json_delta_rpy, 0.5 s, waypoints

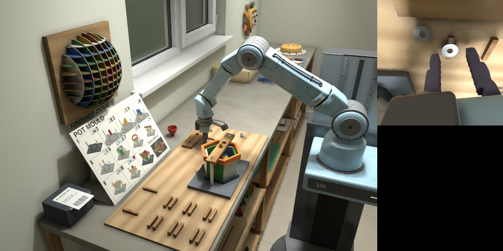R 25 -558 42, 0 0 -100, -97 -25 0, 34. Base. Camera 1232 -65 784, -80 -38 -45, -42 91 -2

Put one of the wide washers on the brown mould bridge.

{"arm": {"position": {"x": 0.6, "y": 0.5, "z": -8.7}}, "base": {"forward": -0.1, "left": 0.0, "turn_left": 0.0}}
